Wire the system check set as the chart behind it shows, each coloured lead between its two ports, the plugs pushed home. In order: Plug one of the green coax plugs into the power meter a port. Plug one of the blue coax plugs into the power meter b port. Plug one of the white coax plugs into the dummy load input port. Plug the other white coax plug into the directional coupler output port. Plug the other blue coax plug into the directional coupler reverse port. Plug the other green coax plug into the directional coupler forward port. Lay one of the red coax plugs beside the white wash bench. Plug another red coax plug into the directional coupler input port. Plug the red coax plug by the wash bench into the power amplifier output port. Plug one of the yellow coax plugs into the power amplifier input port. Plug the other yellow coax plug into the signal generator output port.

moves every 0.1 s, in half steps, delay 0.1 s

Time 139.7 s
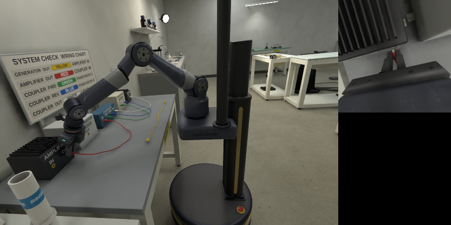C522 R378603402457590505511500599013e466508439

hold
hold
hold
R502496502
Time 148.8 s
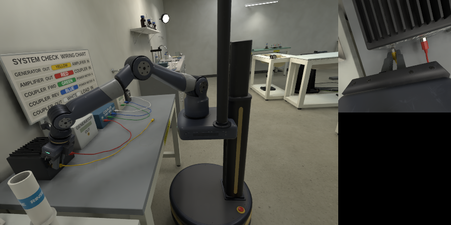C522 R377603382457590505512500599013e465520428

R482498501
R479498503
R479498503
R477498502
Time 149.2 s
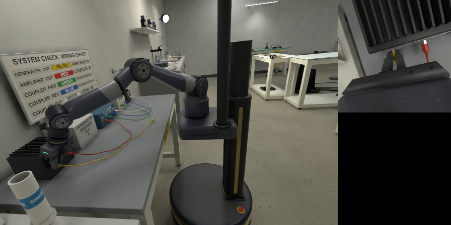C522 R376603382458591505512499599013e464522428

R500500502500500502500
R500498500
hold
R498498502
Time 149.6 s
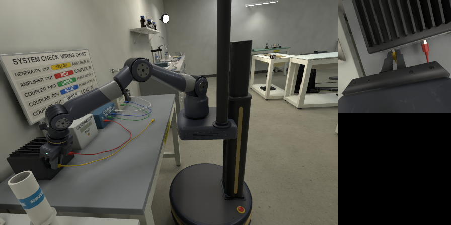C522 R376603382458591506512499599013e464522428

hold
hold
R502498500499500504500
R506498501
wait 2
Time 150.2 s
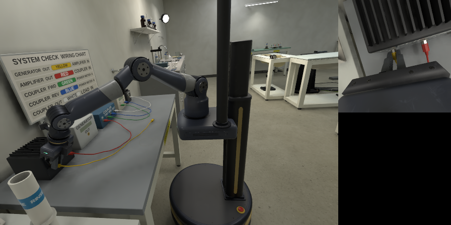C522 R376603382456590505512500599013e465521428

R506498501500500500515
hold
hold
hold
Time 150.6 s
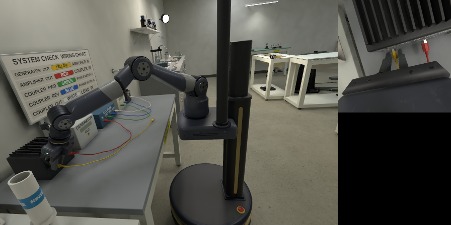C522 R376603382456590505512500599025e465521428

R504494501
R516482501
R530470503500502500500
R549462522500512500500
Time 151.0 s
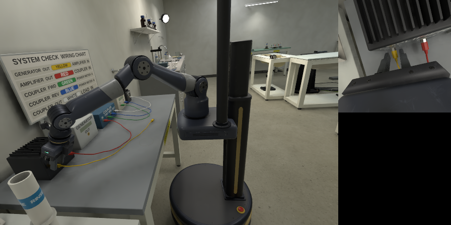C522 R378601382456590505512500599028e466519428

R565462549500526500500
R574470579500538500500
R577484600500548500500
R578488613500554500500
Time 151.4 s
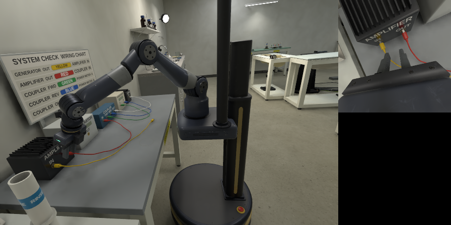C522 R392594395458590515533500594028e476500435

R577490610500554500500
R579490611500554498500
R581492611500554498500
R579494609500554500500
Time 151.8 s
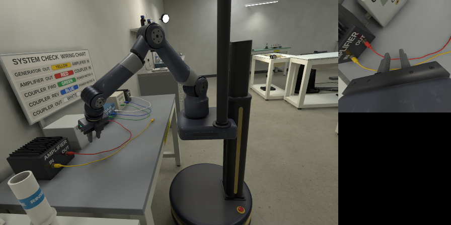C522 R407592415466590527563501578028e482491442

R580496613500556500500
R581498611500556498500
R579500607500554498500
R581502607500554498500
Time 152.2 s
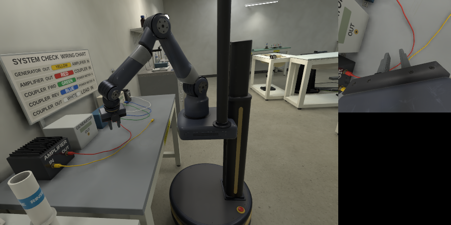C522 R424591439479590538588501547028e489482452

R581504607502554500500
R581506607502554500500
R581506607500554498500
R580506605500554498500
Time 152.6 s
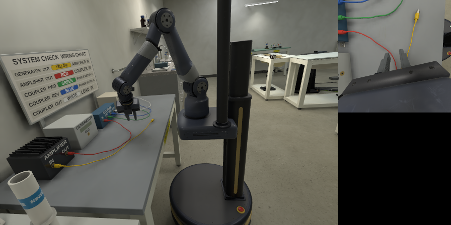C522 R441592461495590544600501508028e495476461

R578508602500552500500
R566514588500542500500
R553520574500532500500
R534524550500520498500
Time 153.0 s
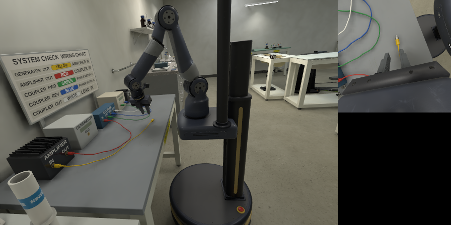C522 R457594482512590542596501472028e499473471

R517524529
R506516513
hold
hold
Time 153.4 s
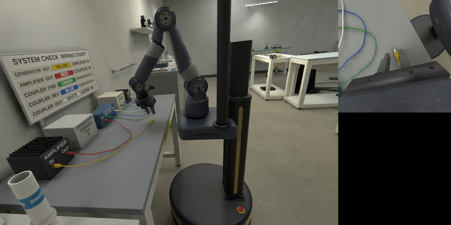C522 R462599490516590541593500463028e496474474

hold
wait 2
R498500502
hold
hold
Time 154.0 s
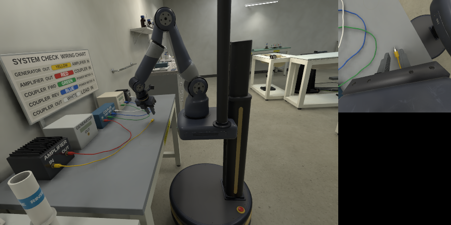C522 R462599490516590541593500463028e496474474

R502500500
hold
R502502500
R500514502500498500500
R500526502500494500500
R500540502500494500500
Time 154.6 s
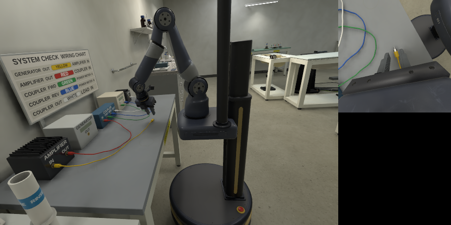C522 R462600490516590541593500464028e495475473

R500546500500494502500
R500542500
R502528500500498500500
R502518502
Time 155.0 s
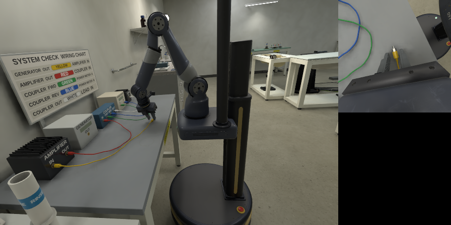C522 R462609490514590542595500468028e487479471

R500510502
hold
hold
R500502500500500502472
hold
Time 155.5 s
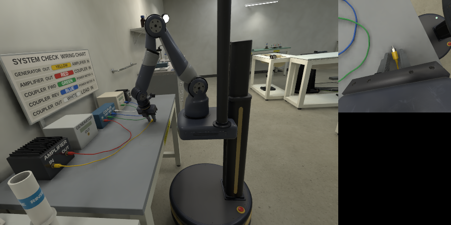C522 R462612490514590542595500468028e484480471

hold
hold
R497502504
hold
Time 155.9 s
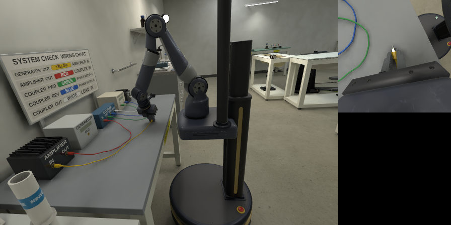C522 R462612490514590542595500468013e484480471

hold
hold
R500484502
R498464500500496500500
R488448490500486500500
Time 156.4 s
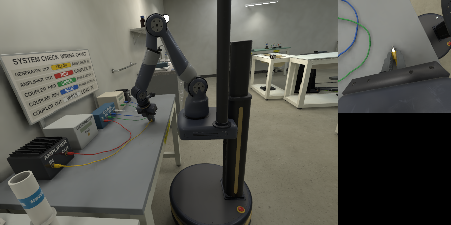C522 R461608490513590542595500469013e488478472

R469440479500476500500
R449452463500460500500
R435472453500450498500
R428480447502444500500
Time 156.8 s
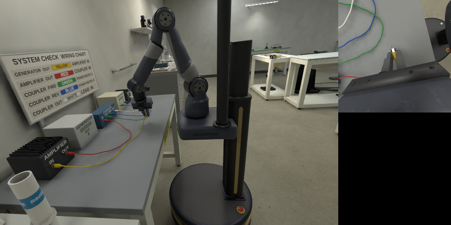C522 R451599482502590544600500496013e495475469

R426482447500442500500
R428482447500442500500
R430486448500444500500
R428490445500442500500
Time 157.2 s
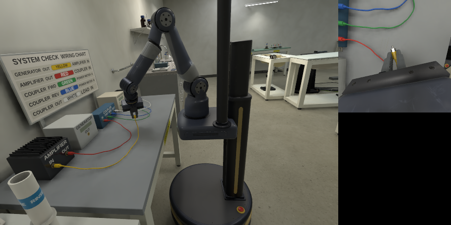C522 R437595472485590542594500534013e495476466

R430496446500444500500
R428498443500444500500
R432502446498444500500
R432506446498444500500
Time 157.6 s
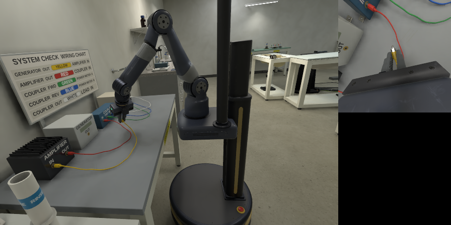C522 R419595458468590530567499574013e490479462

R432508444500444502500
R431510442500444502500
R434510444498446500500
R437512453498450500500
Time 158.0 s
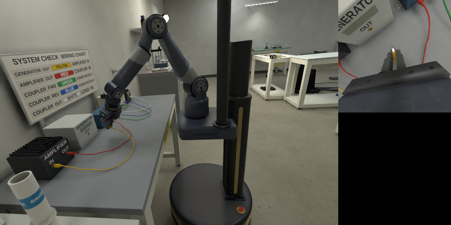C522 R404597445458590514532500595013e483483459

R441514466500460500500
R450516484500476500500
R460518499500488500500
R470516507
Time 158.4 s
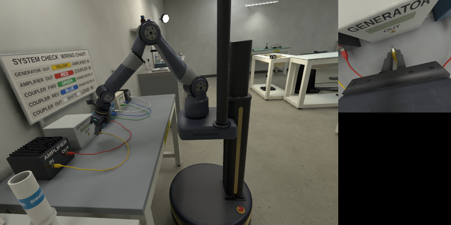C522 R394600440457590506512499599013e477488458

R478510509
R489504506
hold
hold
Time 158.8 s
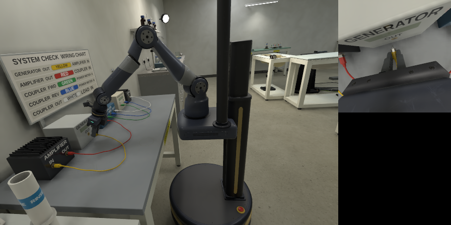C522 R390603441457590505511499599013e473491459

hold
hold
hold
R504498503
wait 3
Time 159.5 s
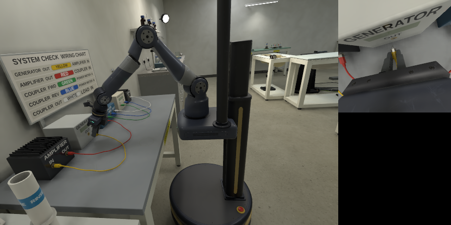C522 R390603441457590506511499599013e473491459

R500498502
R497498508
R496498512
R496498512
R494498509
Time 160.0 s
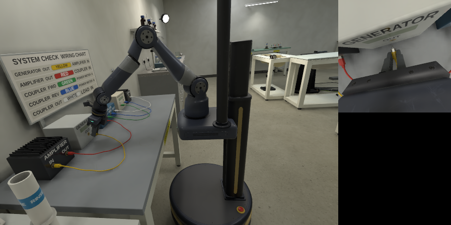C522 R389603443456590506511499599013e472491459

R492498509
R493498507
R493498505
R491498505
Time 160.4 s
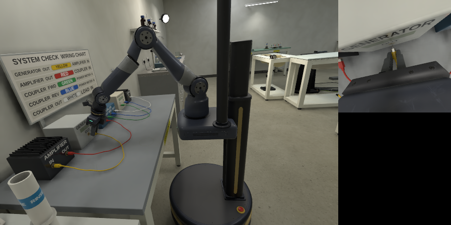C522 R387603444456590506511499599013e471492460

R489498504
R491498503
R489498504
R487498504
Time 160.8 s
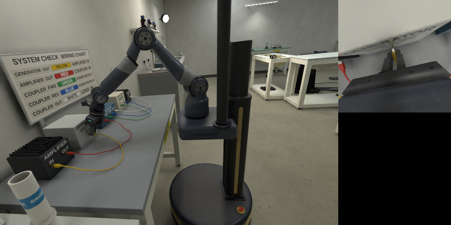C522 R385603444457590506511499599013e471492460

R483500505
R481500505
R479500505
R481500505
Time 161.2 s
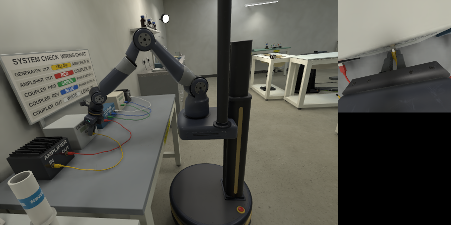C522 R384603444458590506511499599013e469494460

R477498504
R500500502500500502500
hold
hold
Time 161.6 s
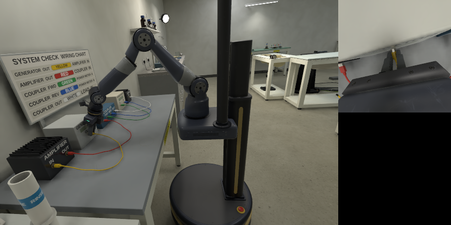C522 R384603444458590505511499599013e469493460

hold
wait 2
R502498502499500504500
R506498503
hold
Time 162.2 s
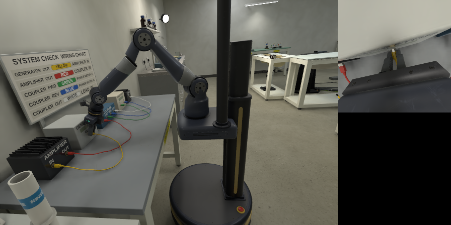C522 R384603444456590505511500599013e470493460

hold
R506498503500500498515
hold
hold
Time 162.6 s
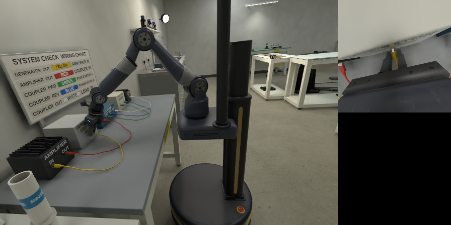C522 R384603445457590505511500599026e470493460

hold
R504496501
R512486500
R523474498500500502504
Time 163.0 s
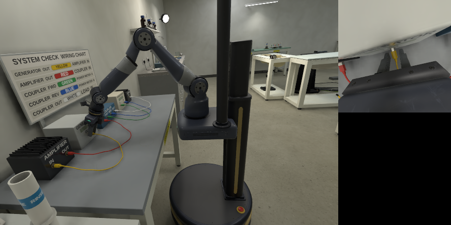C522 R385602445457590505511500599028e470493460

R537460496
R549448496500500500512
R564434494
R572428492498500500517
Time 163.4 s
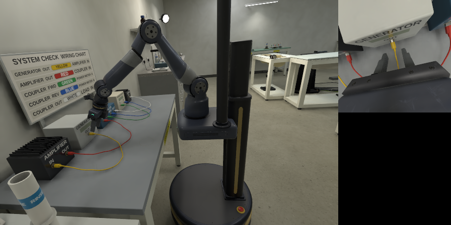C522 R395591443456590505511500599044e482483462

R576426493
R574428494500500498514
R562438494
R552448494500500500504
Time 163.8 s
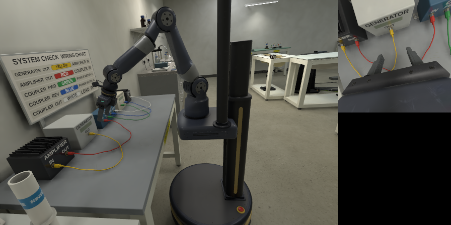C522 R410576442456590505511500599066e499474466

R537462498
R524476500
R512488500
hold
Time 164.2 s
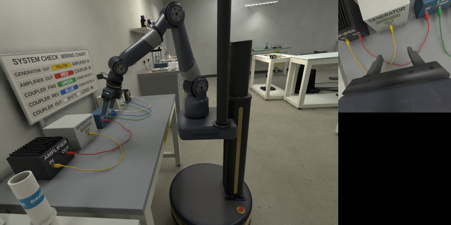C522 R416570441456590505511500599070e506471468

hold
hold
hold
hold
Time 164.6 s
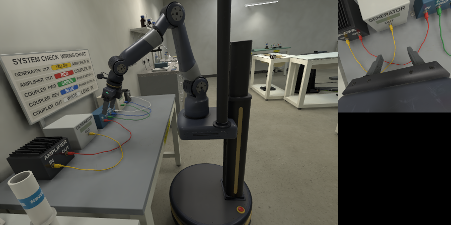C522 R416570441456590505511500599070e506471468

hold
hold
hold
hold
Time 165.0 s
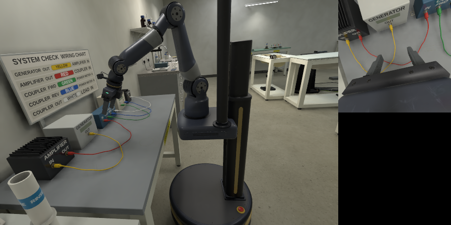C522 R416570441456590505511500599070e506471468

done
